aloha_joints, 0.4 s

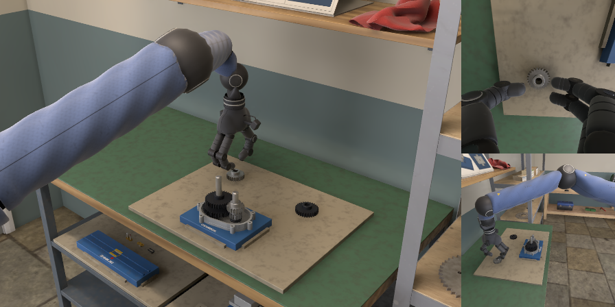R joints 111 27 -132 60 -72 32 -41, 985 -389 908, 0 0 -100, -95 31 0, 42, tips 0 -33 159, 15 31 160, -15 32 160. Torso joints 585. Base. Camera -303 -960 1659, 81 37 -45, 41 -91 -1
[1.943, 0.472, -2.298, 1.051, -1.251, 0.550, -0.712, 0.28, 0.000, -0.033, 0.159, 0.015, 0.031, 0.160, -0.015, 0.032, 0.160, 0.585, 0.000, 0.000, 0.000]

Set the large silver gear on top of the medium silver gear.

[1.922, 0.483, -2.305, 1.072, -1.204, 0.530, -0.684, 0.09, 0.000, -0.019, 0.159, 0.015, 0.015, 0.160, -0.015, 0.015, 0.160, 0.586, 0.000, 0.000, -0.001]
